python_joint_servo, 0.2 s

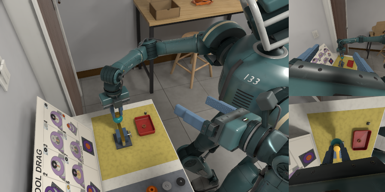R joints 70 34 -65 88 -107 103 130, 512 -180 108, 0 0 -100, -99 -16 0, 22. L joints 52 26 17 128 -84 94 -18, 368 173 461, 42 -90 -11, -86 -35 -38, 110. Torso joints 343. Base. Camera 577 486 841, -19 -69 -69, -96 29 -2
right.servo_j([1.223, 0.595, -1.126, 1.542, -1.870, 1.799, 2.263])
right.gripper.move(0.022)
left.servo_j([0.915, 0.457, 0.291, 2.234, -1.467, 1.647, -0.311])
left.gripper.move(0.110)
torso.move(0.343)
base.move(0.000, 0.000, 0.000)

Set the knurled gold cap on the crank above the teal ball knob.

right.servo_j([1.199, 0.586, -1.091, 1.541, -1.894, 1.817, 2.666])
right.gripper.move(0.000)
